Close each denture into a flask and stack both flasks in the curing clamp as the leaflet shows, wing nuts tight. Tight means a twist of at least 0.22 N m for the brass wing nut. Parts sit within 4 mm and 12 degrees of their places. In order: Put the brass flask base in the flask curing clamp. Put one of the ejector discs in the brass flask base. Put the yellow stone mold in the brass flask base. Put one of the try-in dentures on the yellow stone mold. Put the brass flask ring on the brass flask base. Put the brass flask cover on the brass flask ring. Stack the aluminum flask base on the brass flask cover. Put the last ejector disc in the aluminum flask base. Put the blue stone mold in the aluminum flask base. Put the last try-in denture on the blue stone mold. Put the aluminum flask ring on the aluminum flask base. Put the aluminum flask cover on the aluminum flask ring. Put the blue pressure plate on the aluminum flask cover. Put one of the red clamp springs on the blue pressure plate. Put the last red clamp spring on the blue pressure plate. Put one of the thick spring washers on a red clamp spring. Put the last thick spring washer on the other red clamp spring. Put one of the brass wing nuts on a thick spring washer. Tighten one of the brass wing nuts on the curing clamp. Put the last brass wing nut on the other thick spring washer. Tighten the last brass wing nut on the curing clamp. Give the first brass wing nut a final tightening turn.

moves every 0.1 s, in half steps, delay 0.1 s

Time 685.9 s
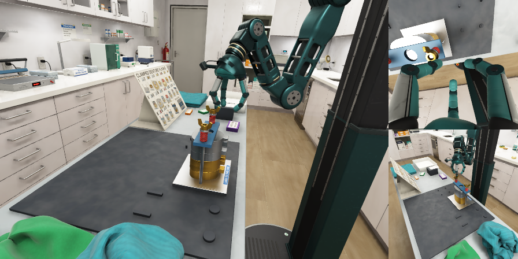C523 R527549420500600500582500558050t500468652i530517652m471517652e583541439

R457500478t500496501
R450502501t500494501
R458502518t500493502
R473500527t500493502
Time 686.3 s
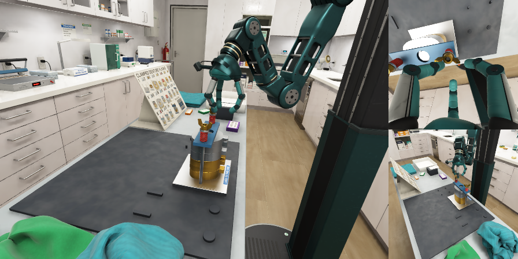C523 R521549415500600500581500559048t500471651i530517652m471517652e578540437

R484500522t500494501
hold
Rt500499500
Rt500501500
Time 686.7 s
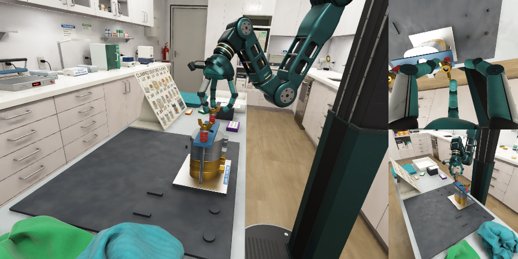C523 R517549418500600500581500559054t500462653i530517652m471517652e576539438

Rt500502500
Rt500503500
R501500504
R500500510t500504499
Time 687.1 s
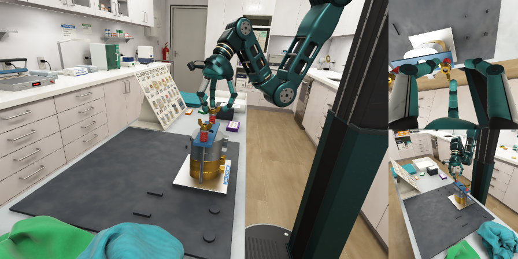C523 R517549419500600500581500559054t500462653i530517652m471517652e576539438

R501500514
R502500516t500505498
R504500518t500506498
R506500518t500507498
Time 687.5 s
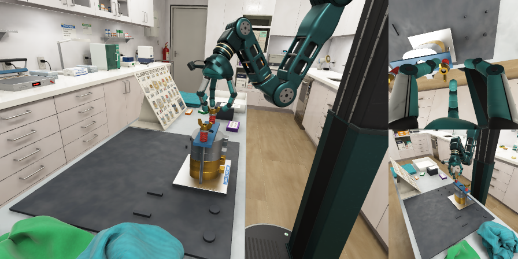C523 R517549420500600500581500559054t500462653i530517652m471517652e576539439

R508500517
R510498515t500508499
R511498514
R513500513t500509498
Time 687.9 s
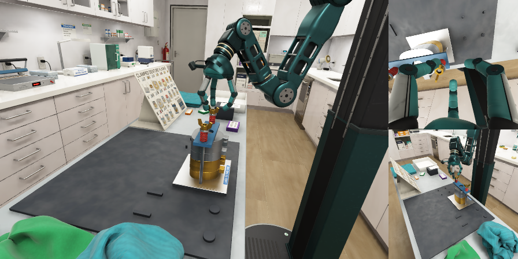C523 R518549422500600500581500559054t500462653i530517652m471517652e577540440

R514500512t500510498
R515500513t500510497
R517500512t500511497
R501498502500500500500t500512497
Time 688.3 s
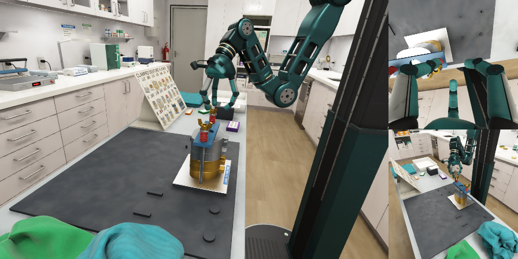C523 R519549424499600500581501559054t500462653i530517652m471517652e578540440

R498500501t500513497
Rt500512497
Rt500509497
hold
